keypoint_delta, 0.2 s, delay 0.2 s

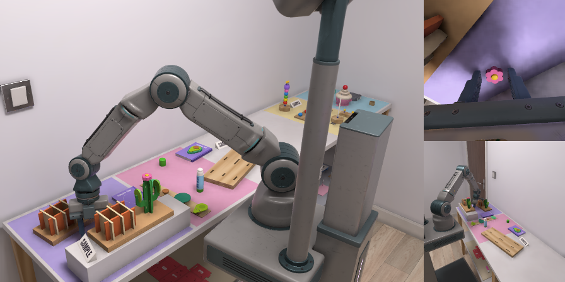R -339 816 977, 5 98 -20, 97 0 26, 42. Base. Camera 831, 1 45 90, 100 -2 0

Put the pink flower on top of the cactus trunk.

R501500500540500512458500490 B500500500
